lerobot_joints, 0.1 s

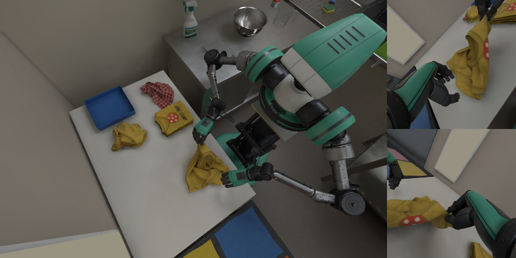R joints 37 61 -51 134 18 -52 61, 466 -98 979, 35 24 -91, 88 25 40, 0, tips 17 35 124, 23 51 126, 3 49 126, -13 47 122, -28 49 109. L joints 50 65 -63 129 44 -55 45, 433 125 925, 4 -12 -99, -91 41 -8, 42, tips 15 -18 124, 21 -75 125, 4 -75 125, -12 -76 121, -28 -78 109. Torso joints 292. Base. Camera 743 164 1916, -28 -34 -90, -83 55 5
{"right_j1.pos": 37.4, "right_j2.pos": 60.5, "right_j3.pos": -51.3, "right_j4.pos": 133.9, "right_j5.pos": 17.8, "right_j6.pos": -52.1, "right_j7.pos": 61.4, "right_grip.pos": 0, "right_thumb_x.pos": 17.0, "right_thumb_y.pos": 35.5, "right_thumb_z.pos": 124.4, "right_index_x.pos": 22.6, "right_index_y.pos": 50.9, "right_index_z.pos": 125.9, "right_middle_x.pos": 3.4, "right_middle_y.pos": 48.6, "right_middle_z.pos": 126.2, "right_ring_x.pos": -12.7, "right_ring_y.pos": 47.1, "right_ring_z.pos": 122.0, "right_little_x.pos": -27.6, "right_little_y.pos": 48.8, "right_little_z.pos": 109.2, "left_j1.pos": 50.0, "left_j2.pos": 64.7, "left_j3.pos": -62.8, "left_j4.pos": 129.0, "left_j5.pos": 43.7, "left_j6.pos": -54.7, "left_j7.pos": 45.0, "left_grip.pos": 44, "left_thumb_x.pos": 14.8, "left_thumb_y.pos": -18.2, "left_thumb_z.pos": 124.2, "left_index_x.pos": 21.0, "left_index_y.pos": -75.2, "left_index_z.pos": 125.2, "left_middle_x.pos": 3.8, "left_middle_y.pos": -74.9, "left_middle_z.pos": 124.9, "left_ring_x.pos": -12.4, "left_ring_y.pos": -75.7, "left_ring_z.pos": 121.4, "left_little_x.pos": -27.8, "left_little_y.pos": -77.8, "left_little_z.pos": 109.2, "t1.pos": 292.2, "forward.pos": 0.0, "left.pos": 0.0, "turn_left.pos": 0.0}

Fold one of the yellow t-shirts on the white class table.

{"right_j1.pos": 40.6, "right_j2.pos": 59.3, "right_j3.pos": -49.9, "right_j4.pos": 133.9, "right_j5.pos": 21.0, "right_j6.pos": -54.1, "right_j7.pos": 59.7, "right_grip.pos": 0, "right_thumb_x.pos": 19.4, "right_thumb_y.pos": 68.8, "right_thumb_z.pos": 108.3, "right_index_x.pos": 18.2, "right_index_y.pos": 29.5, "right_index_z.pos": 115.7, "right_middle_x.pos": 5.0, "right_middle_y.pos": 38.4, "right_middle_z.pos": 120.6, "right_ring_x.pos": -12.7, "right_ring_y.pos": 47.9, "right_ring_z.pos": 121.9, "right_little_x.pos": -27.6, "right_little_y.pos": 49.0, "right_little_z.pos": 109.2, "left_j1.pos": 50.0, "left_j2.pos": 64.6, "left_j3.pos": -62.8, "left_j4.pos": 129.0, "left_j5.pos": 43.7, "left_j6.pos": -54.7, "left_j7.pos": 45.0, "left_grip.pos": 43, "left_thumb_x.pos": 14.7, "left_thumb_y.pos": -18.4, "left_thumb_z.pos": 124.2, "left_index_x.pos": 20.8, "left_index_y.pos": -75.7, "left_index_z.pos": 124.9, "left_middle_x.pos": 3.7, "left_middle_y.pos": -74.9, "left_middle_z.pos": 124.9, "left_ring_x.pos": -12.2, "left_ring_y.pos": -75.2, "left_ring_z.pos": 122.1, "left_little_x.pos": -27.7, "left_little_y.pos": -77.9, "left_little_z.pos": 109.2, "t1.pos": 292.2, "forward.pos": 0.0, "left.pos": 0.0, "turn_left.pos": 0.0}
